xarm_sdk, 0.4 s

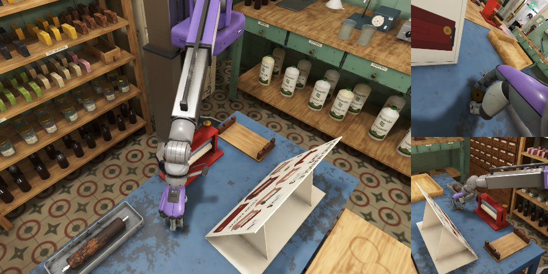R 400 -759 17, -1 3 -100, 41 -91 -3, 32, tips 15 23 122, 24 69 122, 6 71 123, -8 31 78, -18 33 70. Base. Camera 689 -1092 852, -35 60 -72, 85 53 2
arm.set_servo_cartesian([400.4, -758.6, 17.1, -178.0, -0.1, 24.1])
arm.set_gripper_position(290)
arm.move_thumb(15.3, 23.3, 121.6)
arm.move_index(24.2, 68.9, 122.5)
arm.move_middle(6.1, 71.3, 122.5)
arm.move_ring(-8.4, 31.3, 78.4)
arm.move_little(-18.2, 32.7, 70.0)
base.move(0.0, 0.0, 0.0)

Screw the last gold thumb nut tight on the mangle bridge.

arm.set_gripper_position(194)
arm.move_thumb(15.4, 29.2, 121.7)
arm.move_index(24.2, 63.4, 122.9)
arm.move_middle(6.1, 64.9, 122.5)
arm.move_ring(-9.2, 30.9, 77.5)
arm.move_little(-17.9, 32.7, 70.2)
base.move(0.1, -0.1, 0.0)
